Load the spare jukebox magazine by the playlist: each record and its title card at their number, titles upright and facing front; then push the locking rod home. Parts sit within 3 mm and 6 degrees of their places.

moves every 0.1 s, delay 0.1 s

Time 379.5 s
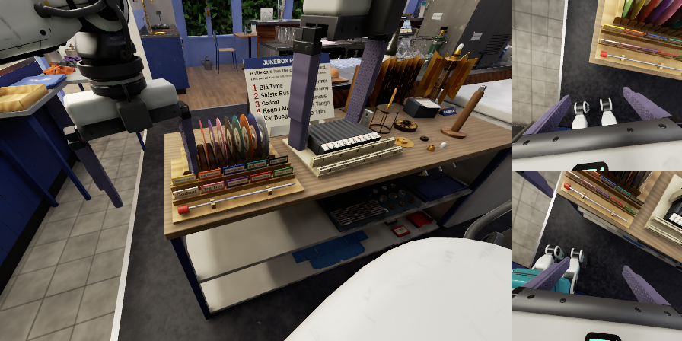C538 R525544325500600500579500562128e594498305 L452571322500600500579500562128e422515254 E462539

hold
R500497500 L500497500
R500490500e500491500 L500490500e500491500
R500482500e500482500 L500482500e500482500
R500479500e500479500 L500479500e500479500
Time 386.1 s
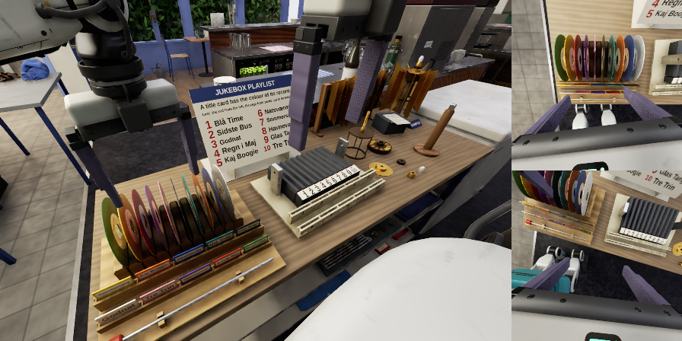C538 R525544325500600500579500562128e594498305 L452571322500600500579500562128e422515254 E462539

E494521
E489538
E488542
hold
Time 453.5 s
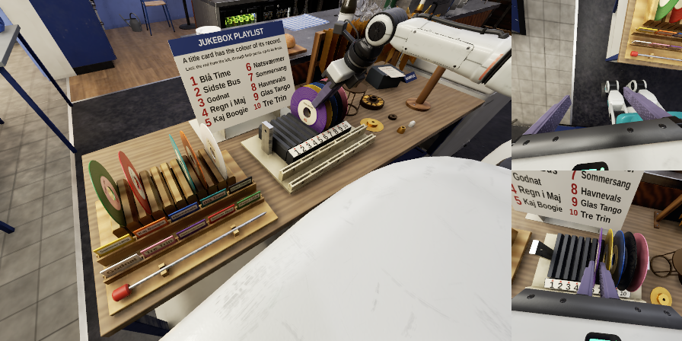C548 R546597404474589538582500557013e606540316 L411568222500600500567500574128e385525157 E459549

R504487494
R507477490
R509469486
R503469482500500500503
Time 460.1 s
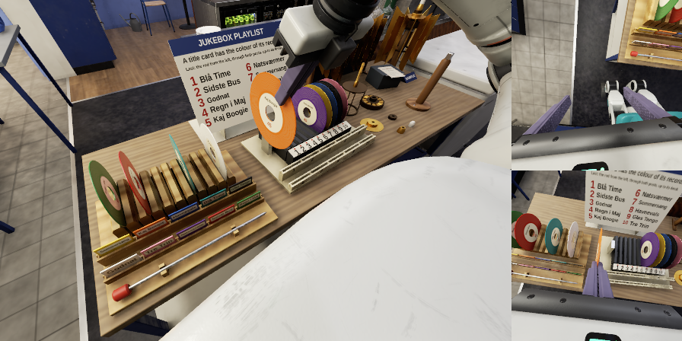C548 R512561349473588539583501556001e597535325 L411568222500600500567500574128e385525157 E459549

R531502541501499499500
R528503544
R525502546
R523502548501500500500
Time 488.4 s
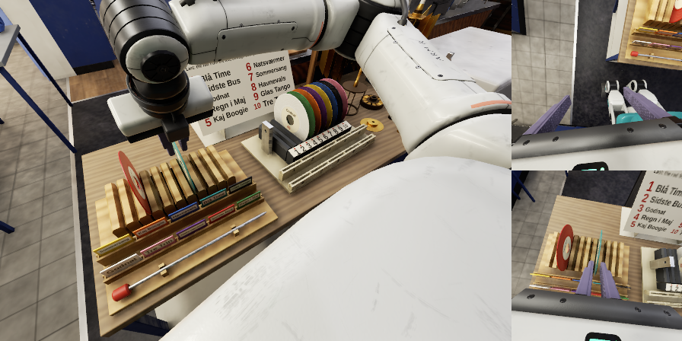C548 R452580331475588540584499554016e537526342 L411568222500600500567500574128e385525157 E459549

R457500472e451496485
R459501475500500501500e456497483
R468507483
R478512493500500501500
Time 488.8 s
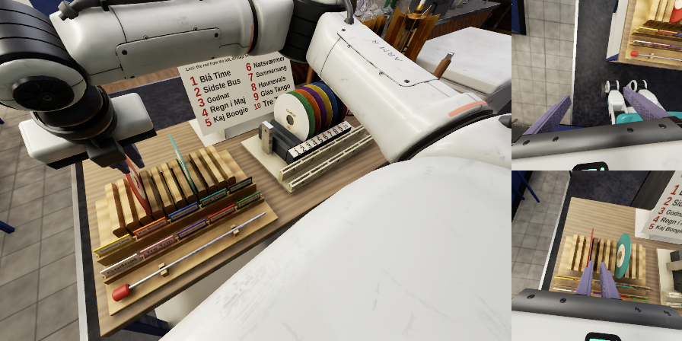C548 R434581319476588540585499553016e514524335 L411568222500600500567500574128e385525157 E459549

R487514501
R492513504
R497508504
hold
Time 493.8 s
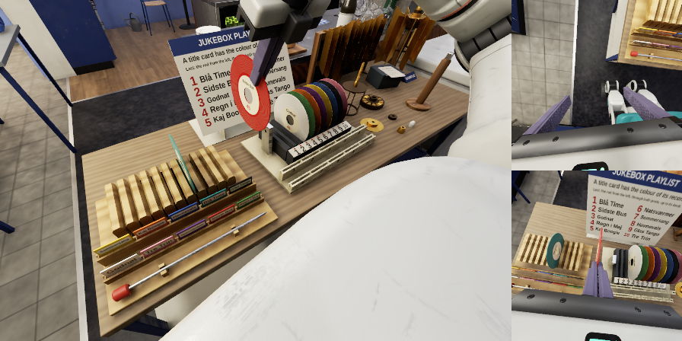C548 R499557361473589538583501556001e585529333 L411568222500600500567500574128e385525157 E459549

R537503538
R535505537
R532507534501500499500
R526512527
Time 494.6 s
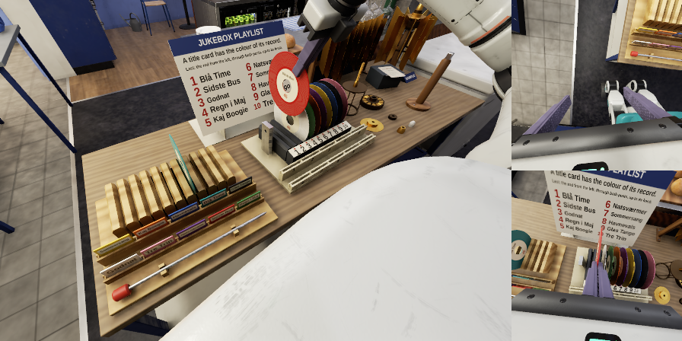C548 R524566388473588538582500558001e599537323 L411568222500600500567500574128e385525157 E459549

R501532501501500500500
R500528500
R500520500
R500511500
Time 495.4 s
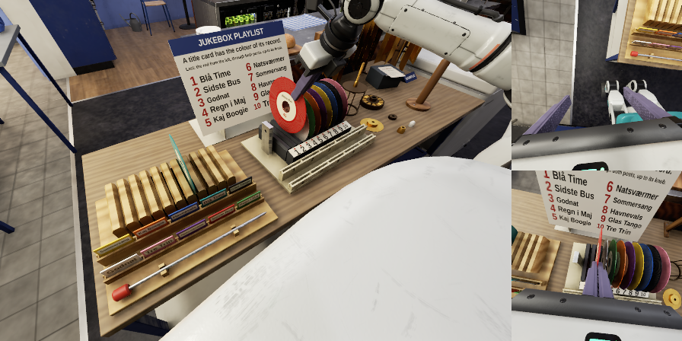C548 R525582389473588539582500558001e602539320 L411568222500600500567500574128e385525157 E459549

R501512499
R500518500
R500521500500499500500
R500522500
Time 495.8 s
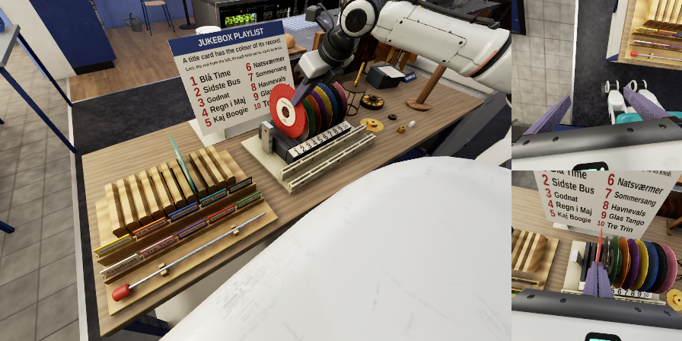C548 R525588389473588538582500558001e603540319 L411568222500600500567500574128e385525157 E459549

R500520500
R500516499
R500510500
hold
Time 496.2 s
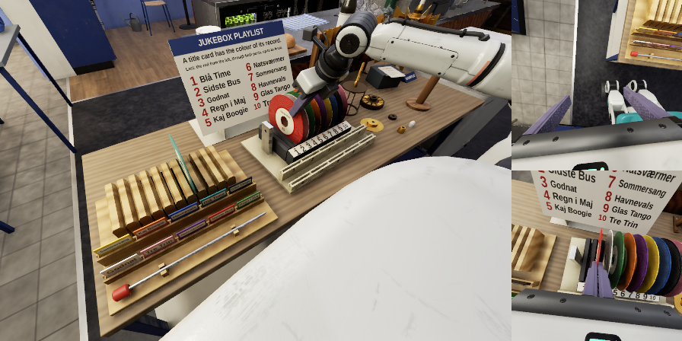C548 R525596388473588538581500558001e604540318 L411568222500600500567500574128e385525157 E459549

R500501500
hold
hold
R500500500500500500512
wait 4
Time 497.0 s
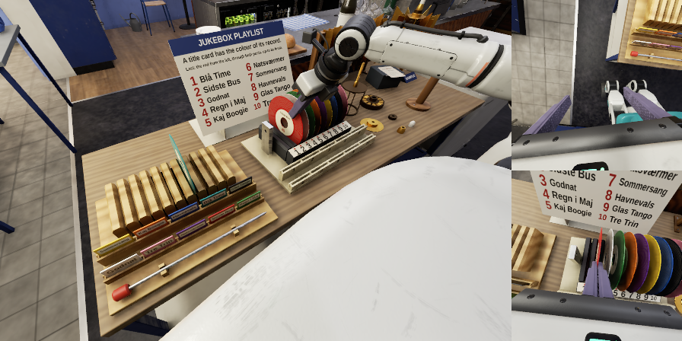C548 R525597389473588538581500558001e604540318 L411568222500600500567500574128e385525157 E459549

hold
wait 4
R501499499
R503492497
R505483493
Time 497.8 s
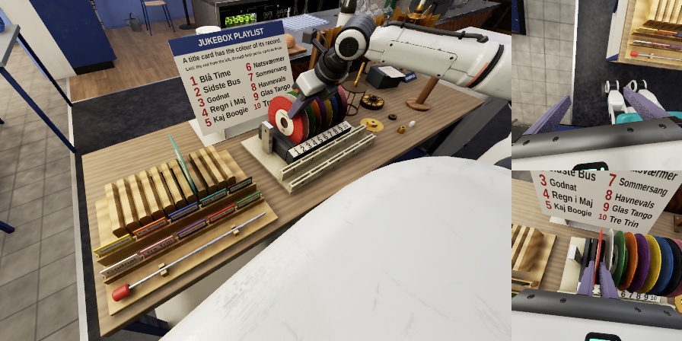C548 R525597388473588538581500558013e604540318 L411568222500600500567500574128e385525157 E459549

R507474489
R508468485500500500503e507502492
R500471482e504502497
R489479479499501500500e498500503
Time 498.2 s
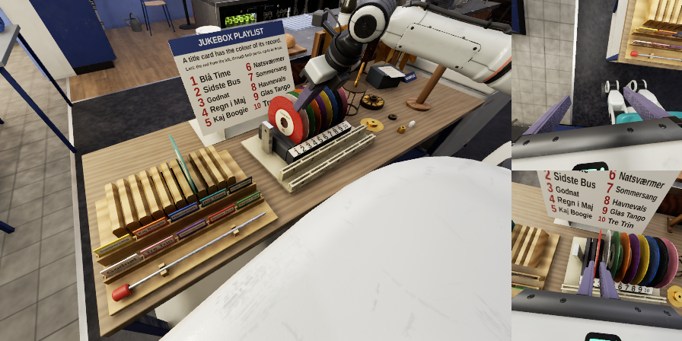C548 R528586384473588539581500558013e607540315 L411567222500600500567500574128e385525157 E459549

R474489476
R462497474
R457501472500501500500
R457501472e474492524
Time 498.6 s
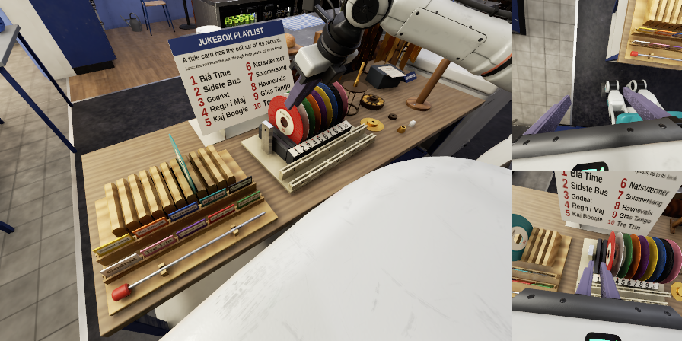C548 R518580373473588538582500557016e603539319 L411567222500600500567500574128e385525157 E459549

R457500472e471489525 Le500499499
R457500472499501500500e466489526
R457500472e460490526
R457500472e457491524
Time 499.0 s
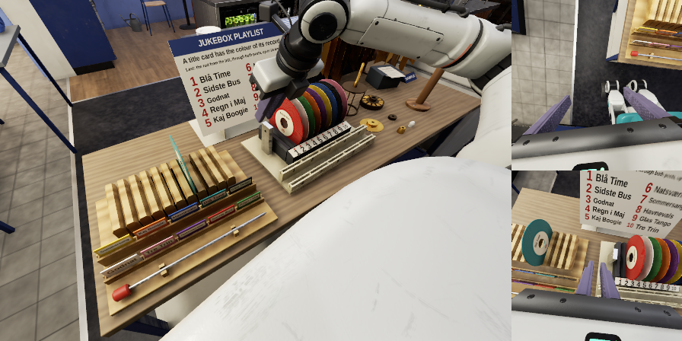C548 R501581362474588539583500556016e590536330 L411568222500600500567500574128e385526157 E459549

R458500472500501501500e455490521
R458501472e451488517
R457501472
R457500472500500500500
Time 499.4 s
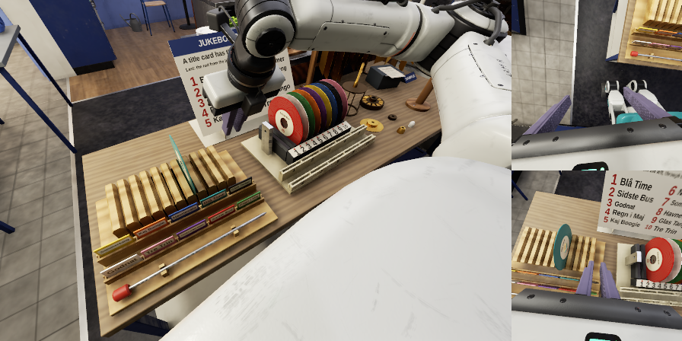C548 R479580348474588540584500554016e569531340 L411568222500600500567500574128e385525157 E459549

R458500473500501500500
R460502475
R468507483
R478512493
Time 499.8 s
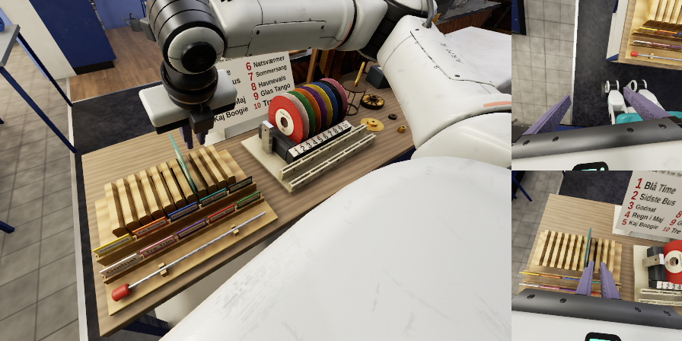C548 R463580337475588540585499553016e544527343 L411567222500600500567500574128e385525157 E459549

R487514501
R493513504e498504501
R497508503500500501500e502501501
hold
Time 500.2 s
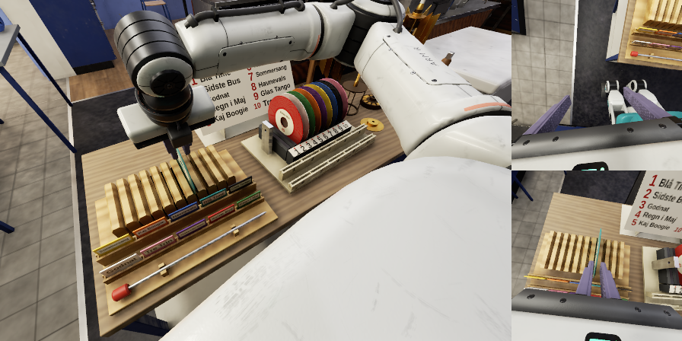C548 R454586335475588540585499553016e537529343 L411567222500600500567500574128e385525157 E459549

hold
hold
hold
R498505503
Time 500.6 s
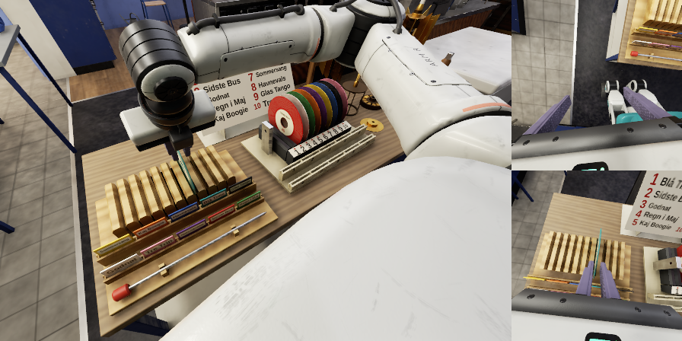C548 R454587335475588540585500553016e538529343 L411568222500600500567500574128e385525157 E459549

R496511506
R496516508
R496517508
R495515507
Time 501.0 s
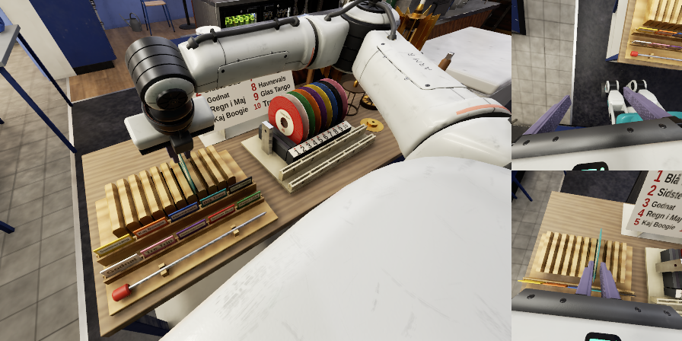C548 R452592338475588540585500553016e537532343 L411568222500600500567500574128e385525157 E459549

R496512505
R498506503
hold
hold
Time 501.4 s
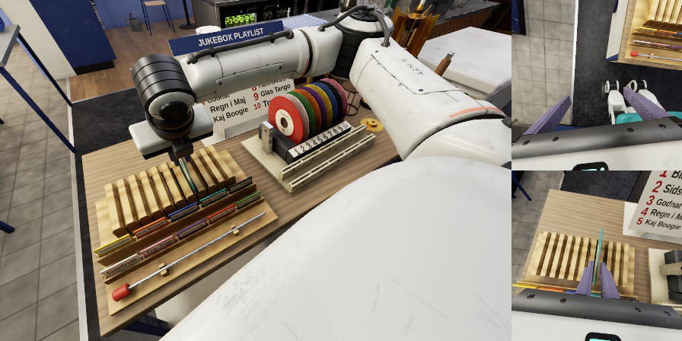C548 R451596340475588540585500553016e537534343 L411568222500600500567500574128e385525157 E459549

R500500500500500500484
hold
hold
hold
R500499500
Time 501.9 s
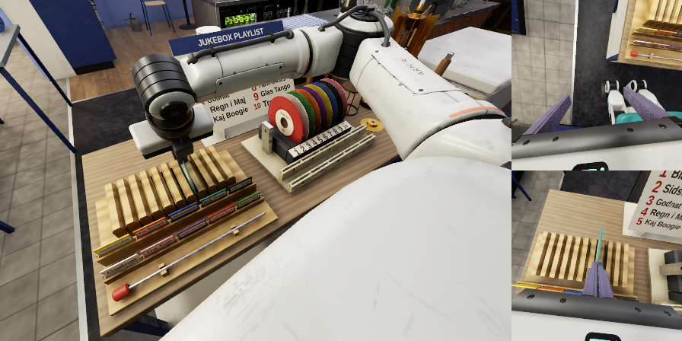C548 R451596340475588540585500553001e537534343 L411568222500600500567500574128e385525157 E459549

R500491500
R500481500
R500470500
R501462501e500480497
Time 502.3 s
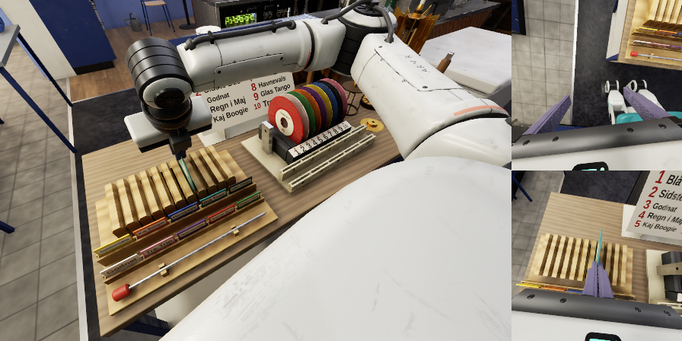C548 R451591340475588540585500553001e537533343 L411568222500600500567500574128e385525157 E459549

R504462502e504479497
R511467506
R522476515
R533484522
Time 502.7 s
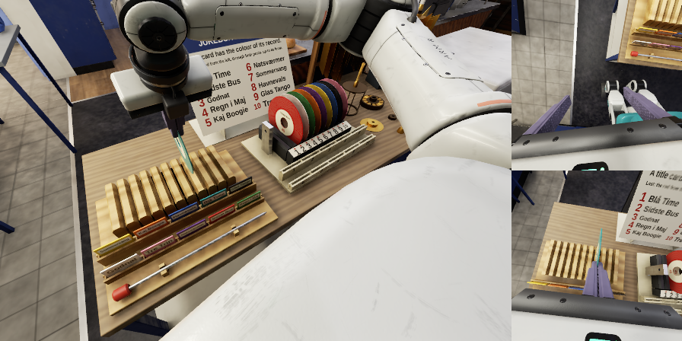C548 R455575342475588540585500553001e540525342 L411568222500600500567500574128e385525157 E459549

R540490526500499500500
R542493528
R543493528500499500500
R543494528500499499500e546505489
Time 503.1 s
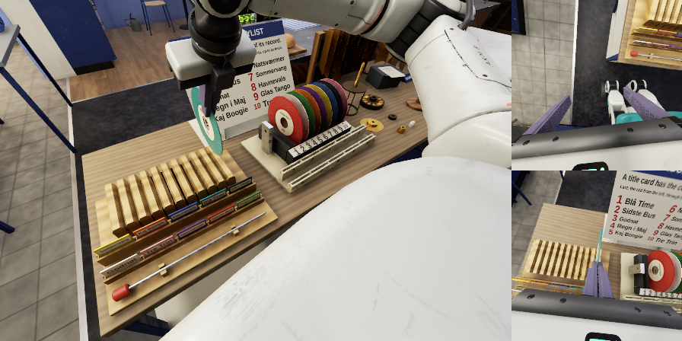C548 R472571354474588539584501554001e559527342 L411568222500600500567500574128e385525157 E459549

R543494528500499499500
R543493528
R543493528500499500500
R543493528
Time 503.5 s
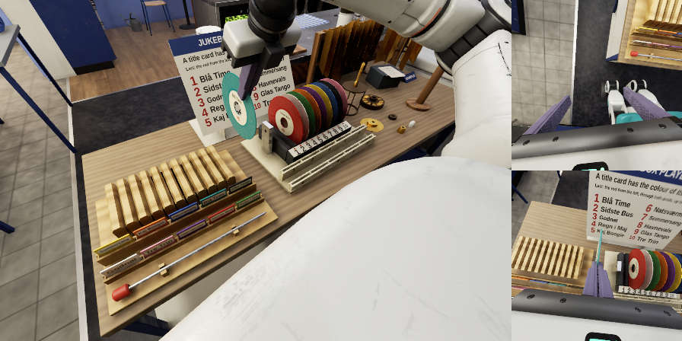C548 R491568366473588539583500556001e579530336 L411568222500600500567500574128e385525157 E459549

R543493528
R542494527501500499500
R539497525501499499500
R534501523
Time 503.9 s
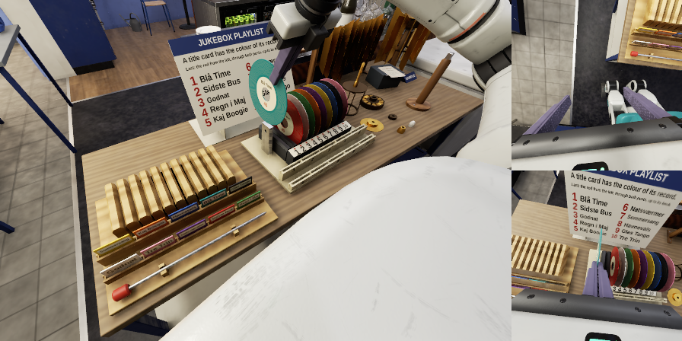C548 R510565379473588538582500557001e592535329 L411568222500600500567500574128e385525157 E459549

R524510516500500500500
R513519509
R506527504
R502531501
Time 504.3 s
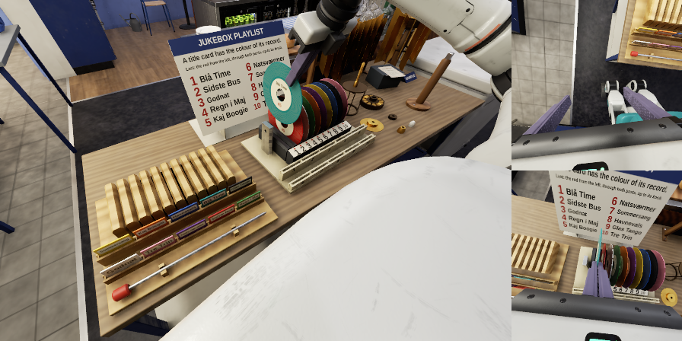C548 R519570385473588538582501558001e598537324 L411568222500600500567500574128e385525157 E459549

R500528499
R499520500
R500510500
R500503500
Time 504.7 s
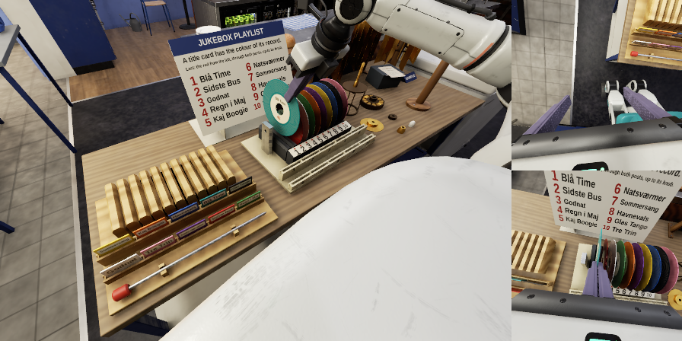C548 R519581385473588538582500558001e600539322 L411568222500600500567500574128e385525157 E459549

hold
hold
R500505500
R500511500
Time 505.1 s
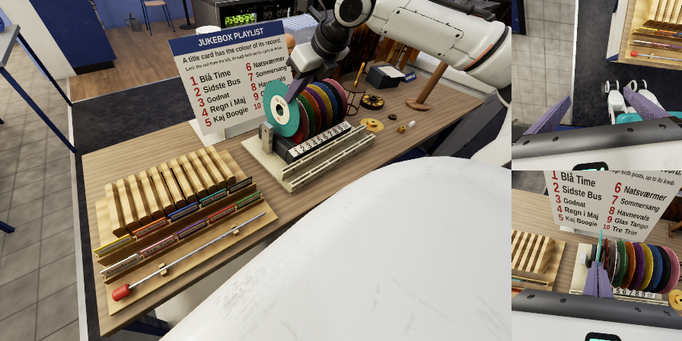C548 R519582385473588538582500558001e601539321 L411568222500600500567500574128e385525157 E459549

R500518500
R500521500
R500522499
R500520500
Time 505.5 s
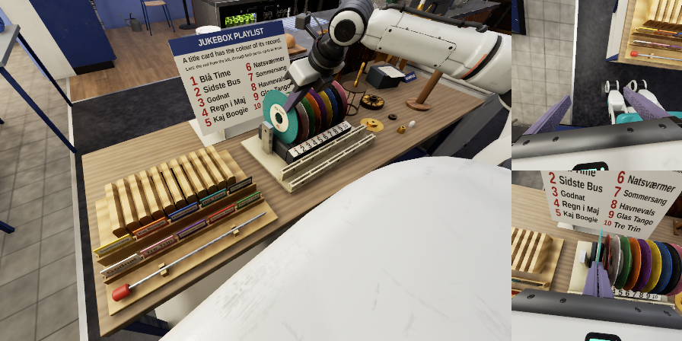C548 R519591385473588538582500558001e601540321 L411568222500600500567500574128e385525157 E459549

R500516500
R501510500
hold
hold
